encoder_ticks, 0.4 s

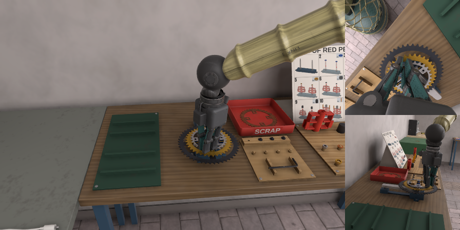R joints 148 16 42 111 142 59 127, 629 -5 92, 1 0 -100, 95 30 1, 9. Torso joints 431. Camera 119 229 558, 81 -20 -55, -25 -97 -2
3732,2230,2528,3309,3662,2719,3493,9,431

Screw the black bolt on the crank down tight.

3731,2230,2528,3308,3660,2717,3500,19,431
